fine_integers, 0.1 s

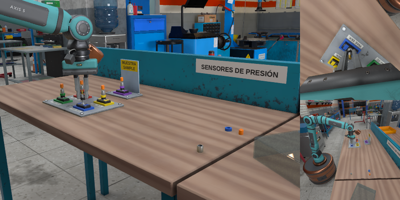R 716 167 55, 0 -1 -100, -95 30 0, 15. Camera 543 -873 296, 36 90 -25, 92 -38 -2
71577,16706,5501,18540,-25301,75,1477

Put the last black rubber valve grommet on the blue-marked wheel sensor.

71525,16726,3965,18470,-25438,27,1368
